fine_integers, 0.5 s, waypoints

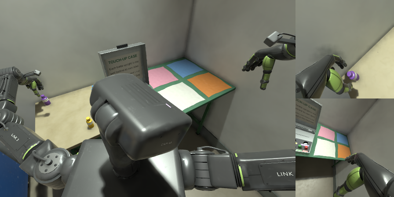R 315 -449 1198, 0 0 -100, 100 0 0, 96, tips 15 -12 123, 21 106 124, 4 106 125, -13 107 122, -28 104 102. L 558 645 924, 0 -1 -100, -94 -35 1, 55, tips 15 -12 124, 24 -82 126, 6 -82 125, -10 -41 66, -21 -39 60. Base. Camera -129 -58 1497, 73 1 -68, 1 -100 -1
31470,-44910,119780,-22213,-22211,-3,9600,1493,-1203,12306,2112,10564,12424,394,10633,12533,-1255,10668,12163,-2815,10435,10223,55849,64479,92449,25706,-17927,10,5530,1467,-1164,12447,2358,-8171,12553,640,-8218,12545,-980,-4052,6639,-2107,-3876,5983,0,0,0

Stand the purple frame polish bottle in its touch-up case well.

31461,-44908,119771,-22209,-22207,-9,9600,1492,-1200,12307,2112,10562,12425,393,10631,12533,-1256,10666,12164,-2816,10434,10224,56640,65685,90249,25640,-18100,44,5486,1474,-1140,12446,2351,-8144,12554,636,-8198,12548,-985,-4078,6579,-2082,-3869,5987,11,-25,-11
